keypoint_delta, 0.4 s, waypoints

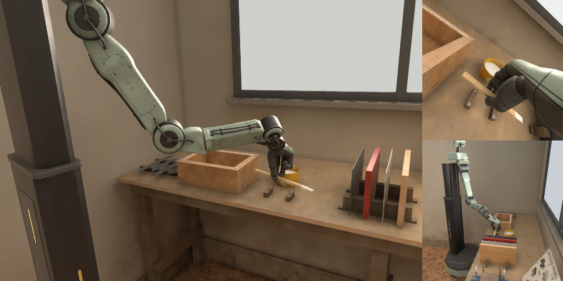R 232 493 1216, -3 100 6, 55 -4 83, 10, tips 20 39 148, 30 68 150, 9 68 150, -14 48 77. Base. Camera 580, -1 27 96, 100 6 0

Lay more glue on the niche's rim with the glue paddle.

R517448536471492548464492528t503527490i497488495m499486493r500501495
